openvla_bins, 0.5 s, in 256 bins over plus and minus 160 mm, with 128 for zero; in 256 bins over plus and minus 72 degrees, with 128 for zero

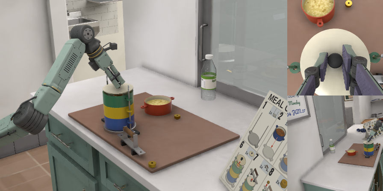R -108 -59 1754, 48 69 54, 48 30 -82, 23. Base. Camera 1819, -3 -93 -36

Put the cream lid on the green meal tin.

128 135 131 127 127 128 0 128 128 128
